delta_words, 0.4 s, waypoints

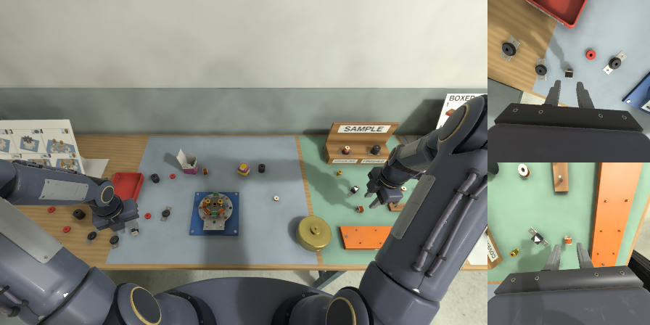R 433 706 387, 0 100 1, 6 1 -100, 31. L -370 722 299, 0 100 0, 93 0 37, 31. Base. Head 0 52. Camera 1592, 0 79 61, 100 0 0

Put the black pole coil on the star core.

R away 1 L right 1 down 46 away 1 cw 1 B500500500
